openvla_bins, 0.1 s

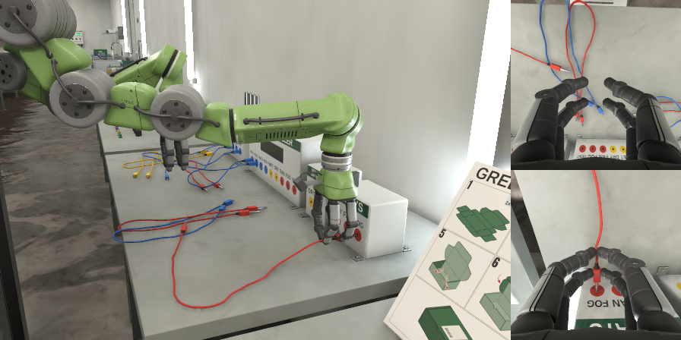R 161 137 928, 0 96 29, -36 -27 89, 0, tips 18 -6 147, 18 8 148, -18 12 146, -18 -10 146. L -207 -17 1140, 0 96 28, -36 -27 90, 22, tips 18 19 146, 18 -19 146, -18 -20 147, -18 19 147. Base. Camera 454, 0 -96 -29

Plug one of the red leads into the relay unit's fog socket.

130 127 129 128 128 128 0 128 132 125 128 124 123 128 123 124 128 133 123 128 128 128 128 128 128 45 128 128 128 128 128 128 128 128 128 128 128 128 128 128 128
